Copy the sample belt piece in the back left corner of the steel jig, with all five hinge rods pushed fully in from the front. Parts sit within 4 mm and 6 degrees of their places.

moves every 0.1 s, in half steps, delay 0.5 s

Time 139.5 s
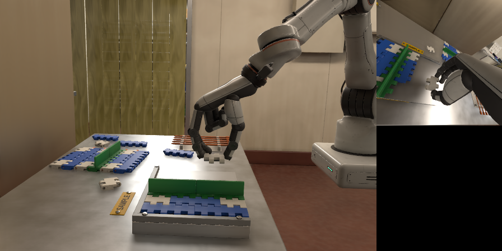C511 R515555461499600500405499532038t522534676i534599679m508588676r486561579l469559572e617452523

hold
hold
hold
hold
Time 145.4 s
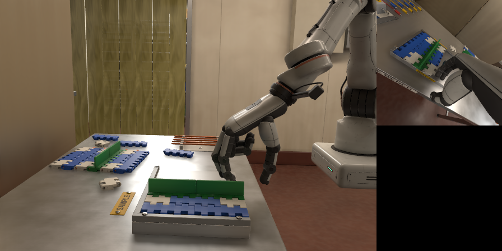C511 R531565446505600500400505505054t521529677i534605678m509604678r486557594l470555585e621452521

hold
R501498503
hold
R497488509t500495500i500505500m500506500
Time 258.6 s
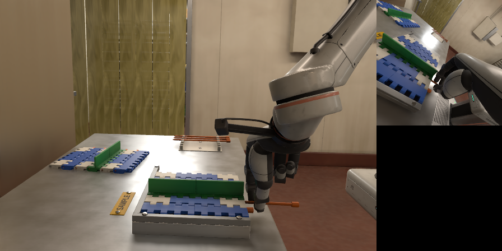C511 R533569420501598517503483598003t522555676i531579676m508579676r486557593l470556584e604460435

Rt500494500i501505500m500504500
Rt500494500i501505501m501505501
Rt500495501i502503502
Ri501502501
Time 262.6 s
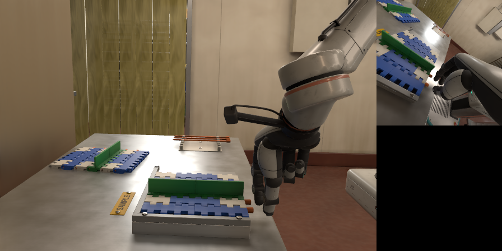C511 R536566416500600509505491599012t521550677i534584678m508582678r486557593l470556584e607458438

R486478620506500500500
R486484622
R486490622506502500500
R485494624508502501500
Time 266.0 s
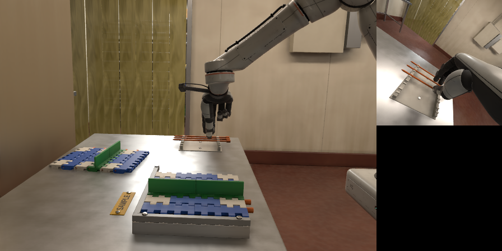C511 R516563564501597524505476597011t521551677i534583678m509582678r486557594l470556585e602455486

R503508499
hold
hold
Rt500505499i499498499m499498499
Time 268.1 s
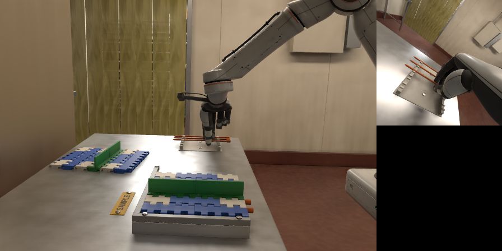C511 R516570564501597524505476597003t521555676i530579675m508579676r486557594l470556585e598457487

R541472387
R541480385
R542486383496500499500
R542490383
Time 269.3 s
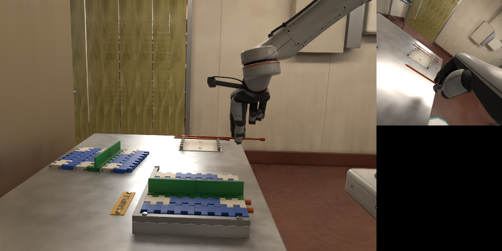C511 R536556507500597523505477597003t521555676i530579675m508579676r486557594l470556585e624445469

R540508383494500498500
R540512383492500497500
R541516385
R539520386494498498500
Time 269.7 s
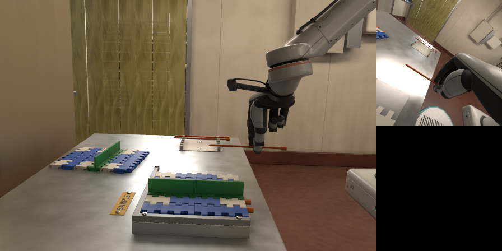C511 R545556481499598522505478597003t521555676i530579675m508579676r486557594l470556585e629444466

R536524394
R533526410494500498500
R523530436
R512530460
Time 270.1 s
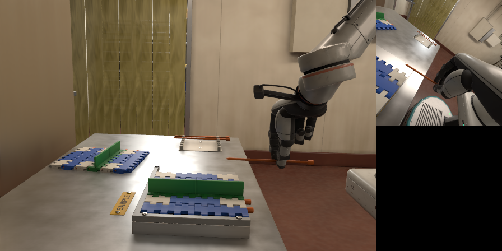C511 R554558455499598521504479598003t521555676i530579675m508579676r486557594l470556585e628445460

R498524476
R485516488
R487508495
hold
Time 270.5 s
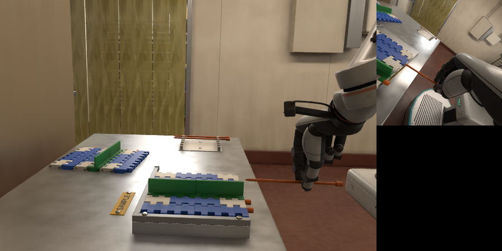C511 R562563433499598520504480598003t521555676i530579675m508579676r486557594l470556585e624447450

hold
R501498503
hold
hold
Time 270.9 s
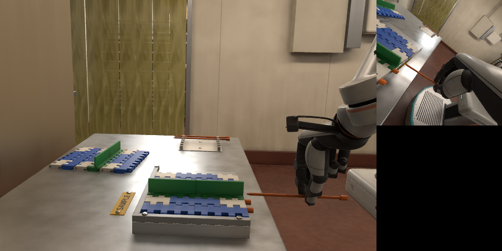C511 R560568428500598519504481598003t521555676i530579675m508579676r486557594l470556585e620450445

hold
R501498504
hold
hold
hold
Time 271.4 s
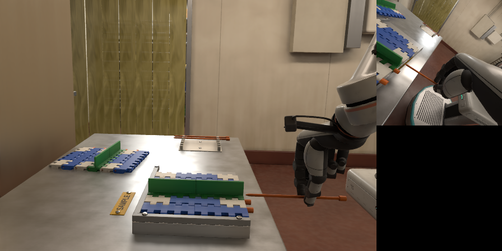C511 R560568428500598518504482598003t521555676i530579675m508579676r486557594l470556585e620450445

R499500502
R497502501
R497502501
R497502503
hold
R497498501
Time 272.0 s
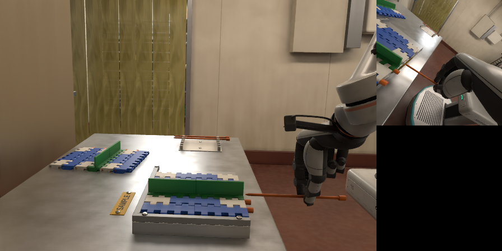C511 R560568428500598518504482598003t521555676i530579675m508579676r486557594l470556585e620450445

R497498501
R497498503
R495498502
R491498501
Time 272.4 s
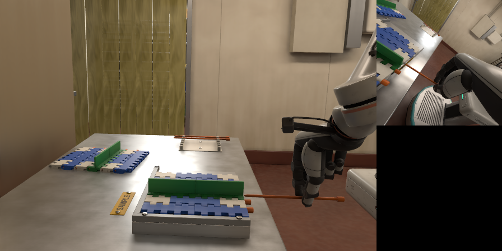C511 R559569428500598518504482598003t521555676i530579675m508579676r486557594l470556585e619450445

R491498501
R491498501498502499500
R491498501
R491498501
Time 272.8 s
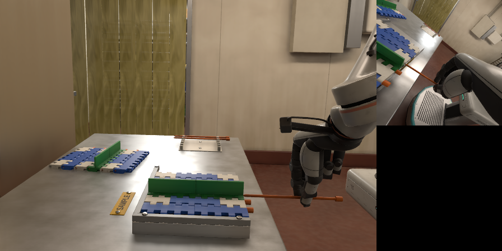C511 R558569428500598518504482598003t521555676i530579675m508579676r486557594l470556585e619450444

R493498502
hold
hold
hold
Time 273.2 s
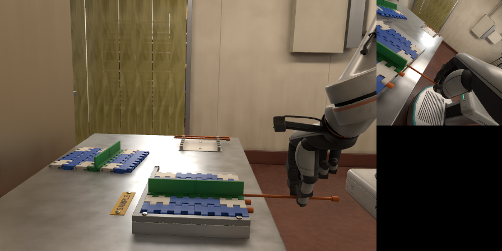C511 R557569428501598518504482598003t521555676i530579675m508579676r486557594l470556585e618451444

R482498502
R463498503
R452500504
R449500505500500500500
R450498503
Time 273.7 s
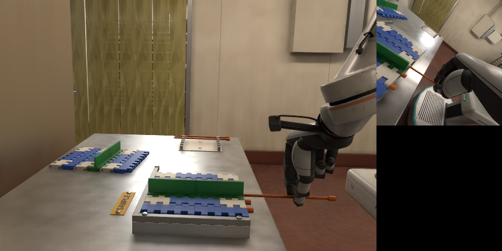C511 R555569428501598517504483598003t521555676i530579675m508579676r486557594l470556585e617451444

R450498503
R454498505
R463500503
R480498501
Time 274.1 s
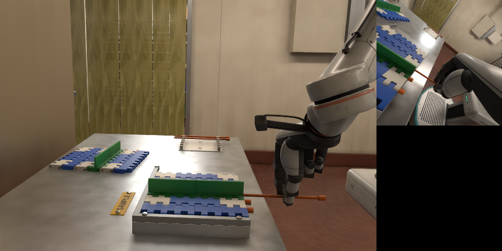C511 R548569428501598517505483598003t521555676i530579675m508579676r486557594l470556585e613453442

hold
hold
hold
Rt500502500i500499500m500499500
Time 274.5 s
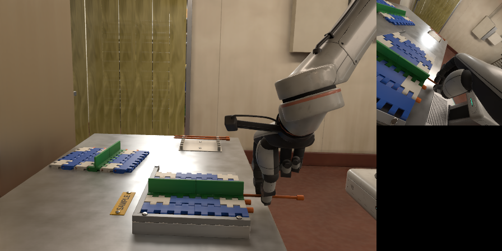C511 R537569429502598518505482598003t521555676i530579675m508579676r486557594l470556585e607456440

Rt500499500i500499500m500499500
Ri500501500m500501500
Rt500498500i500502500m500502500
Rt500498500i500503500m500503500
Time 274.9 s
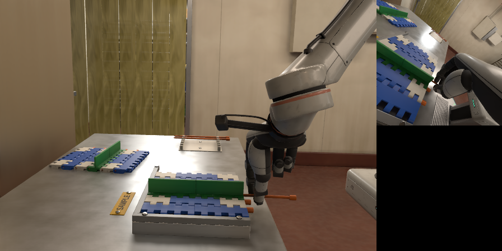C511 R534569429501598518504482598003t521555676i530579675m508579676r486557594l470556585e606457440

Rt500497500i500503500m500503500
Rt500493500i501505501m500504500
Ri502505501m501504500
Ri502503501m501504501
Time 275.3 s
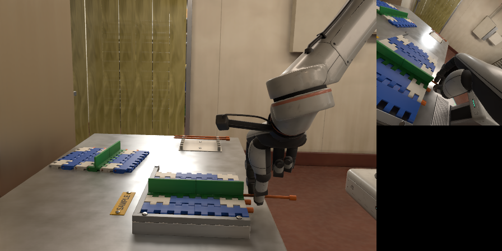C511 R534568429501598518504482598004t521554676i531580676m508580677r486557594l470556585e606457440

Rt500498500i502501501
R516498502i501500501
R540498500
R564498500
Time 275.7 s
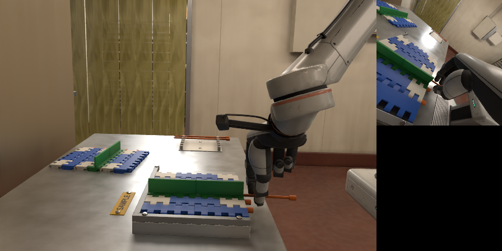C511 R534568429501598517504482598012t521550676i531584676m508583677r486557594l470556585e606457440

R581498500
R588498498496500501500
R587498495487500500500
R568496488485500499500i500501500
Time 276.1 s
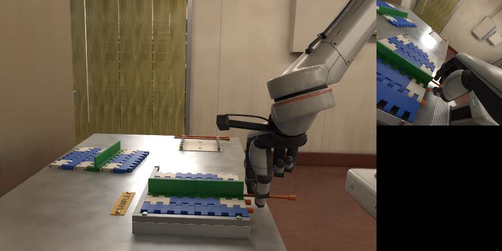C511 R535569429501598517504483598020t521546676i533587678m509587678r486557594l470556585e606457440

R538496478490500498500
R502498477
R468498488
R444500501
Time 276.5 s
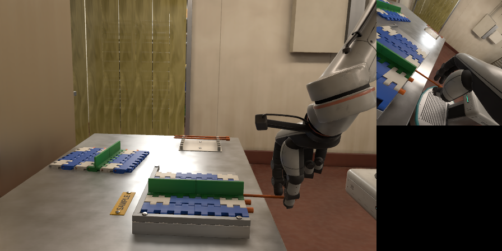C511 R551569428500599516504484599020t521546676i533587678m509587678r486557594l470556585e616451444

R434500506
R430500505498500499500
R430498505
R441498504
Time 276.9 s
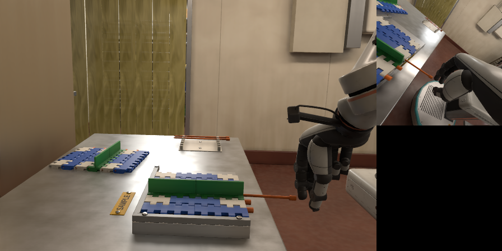C511 R560568424499600509504491600021t521546676i533588678m509587678r486557594l470556585e622449447

R461498503
R473498503
R480498501
R487498502
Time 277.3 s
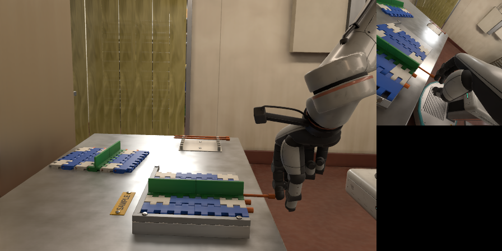C511 R547568424501600509504491600021t521546676i533588678m509587678r486557594l470556585e614452444

hold
R501498503
hold
hold
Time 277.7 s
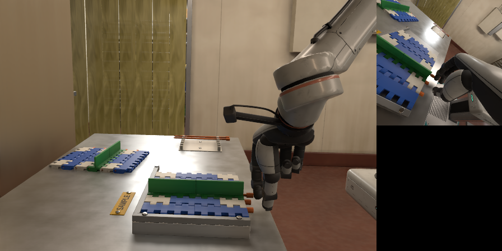C511 R536568424501600508504491600021t521546676i533588678m509587678r486557594l470556585e609455442

hold
R499498502
R497498501
hold
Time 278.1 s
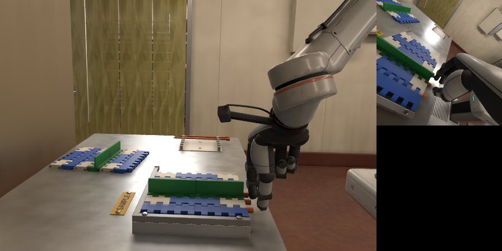C511 R534568424501600508504492600021t521546676i533588678m509587678r486557594l470556585e608456442

hold
R510498502t500502500i501498500m500498500
R518494502t500504500i501496500m500496500
R514474509i500496500m500496500
R503454522t501500500i499500500m501500500
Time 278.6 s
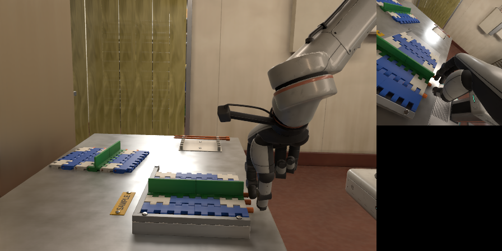C511 R534568424500600508504492600021t521546676i533588678m509587678r486557594l470556585e608456442

R494440553t501501500i499500500m500499500r500500498l500500498
R490440586503500499500t500499500m499500500r500500499l501500500
R487450606504500499500t500502500i500499500m500499500r500500498l501500498
R486464614506502500500r500500498l501500498
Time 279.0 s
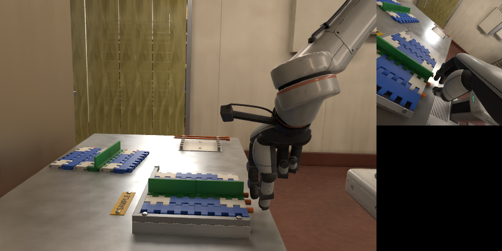C511 R536568424500600508504492600017t521547676i534586678m509586678r486557594l470556585e609455442

R487476619506502500500r500501497l500500497
R484484620506500500500i500499500m500499500r500501497
R484488622506500500500i501500500m499500500r500500503l500500503
R484492622506500500500t500501500m500499500r500500502l500500502
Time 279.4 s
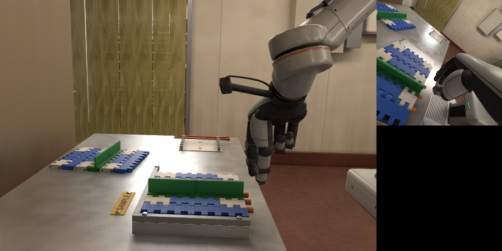C511 R535556435500600508504492600014t522549676i533585678m509584678r486557593l470556584e614450450

R486496620506500500500i500499500r499500500l501500500
R486498622508500501500i500499500r500500497l501500497
R486502622i499500500r500500502l500500501
R484504620506500500500t499499500i500499500r500500503
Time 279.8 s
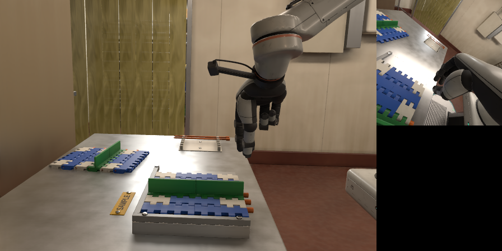C511 R531550461501599511504489599012t522550676i533584678m509583678r486558590l470556581e620447460

R484506620508500501500
R484508620
R486510620508500503500
R484512620
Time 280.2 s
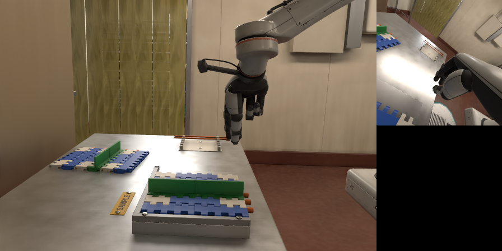C511 R527549487501599514504486599010t522551676i534583678m509582678r486557591l470556582e622445466

R485514618508502503500
R484518620508502501500
R483520617
R485524618506500502500
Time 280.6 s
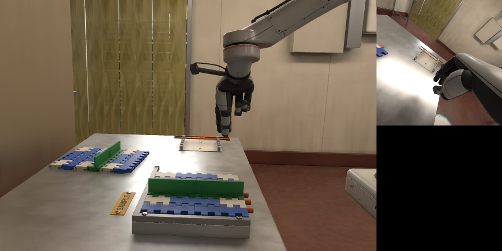C511 R524551514501599516504484599011t521550676i534582678m509582678r486557593l469556584e619446471

R487528612508500503500
R487532602
R491532573506498502500
R494528545
